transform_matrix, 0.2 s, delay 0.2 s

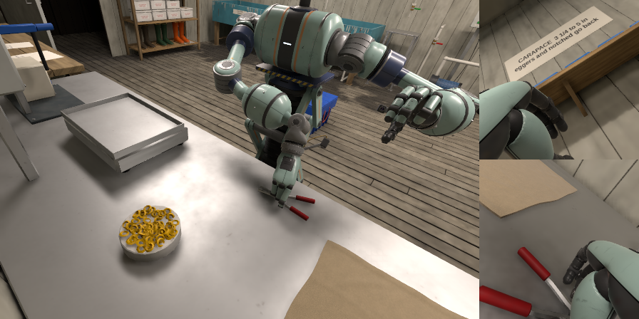R 488 284 8, -1 5 -100, 96 26 0, 29, tips 16 17 107, 16 77 108, 7 44 74, -10 40 66. L 517 449 336, 94 -9 -34, -33 3 -94, 30, tips 15 -24 125, 24 -69 125, 6 -69 125, -10 -41 66. Camera 986 468 532, -64 -47 -61, -64 77 8
right matrix: -0.264 0.964 -0.010 0.488 0.963 0.264 0.051 0.284 0.052 0.004 -0.999 0.008; gripper: 0.029; thumb: 0.016 0.017 0.107; index: 0.016 0.077 0.108; middle: 0.007 0.044 0.074; ring: -0.010 0.040 0.066
left matrix: -0.100 -0.335 0.937 0.517 -0.995 0.031 -0.095 0.449 0.003 -0.942 -0.336 0.336; gripper: 0.030; thumb: 0.015 -0.024 0.125; index: 0.024 -0.069 0.125; middle: 0.006 -0.069 0.125; ring: -0.010 -0.041 0.066

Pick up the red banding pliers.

right matrix: -0.264 0.964 -0.009 0.488 0.963 0.264 0.052 0.284 0.053 0.005 -0.999 -0.005
left index: 0.024 -0.069 0.126
